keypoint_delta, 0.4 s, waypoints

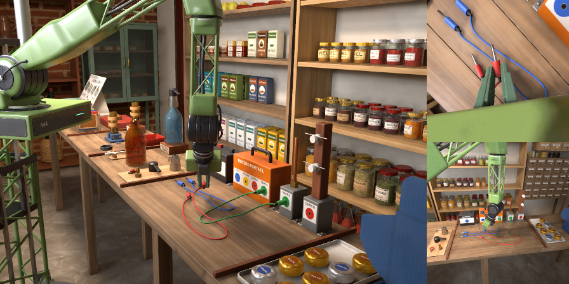R -30 460 1262, -1 91 42, 100 0 1, 13. Base. Camera 501, 0 24 97, 100 0 0

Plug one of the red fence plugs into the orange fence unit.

R528492484561501500530501482 B500500500
